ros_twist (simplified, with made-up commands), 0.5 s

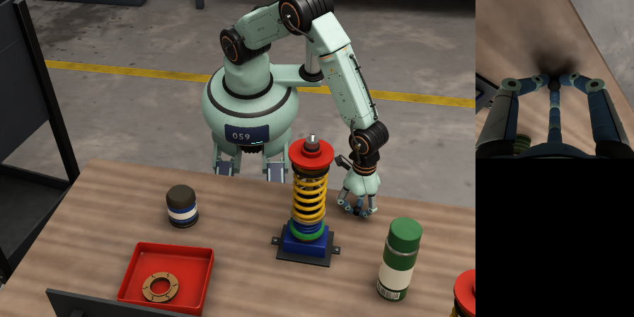R 361 330 16, -1 -1 -100, -17 99 0, 20, tips 0 -19 145, 15 8 144, -15 9 144. Base. Camera 1410 129 1097, -75 -9 -65, -8 100 -4

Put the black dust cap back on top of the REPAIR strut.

twist: {linear: {x: 0.000, y: 0.000, z: -0.001}, angular: {x: 0.00, y: 0.00, z: 0.00}}
gripper: {position: 0.000}
thumb: {thumb_x: 0.000, thumb_y: 0.022, thumb_z: -0.012}
index: {index_x: -0.027, index_y: -0.016, index_z: -0.019}
middle: {middle_x: 0.027, middle_y: -0.016, middle_z: -0.019}
cmd_vel: {linear: {x: 0.000, y: 0.000}, angular: {z: 0.000}}
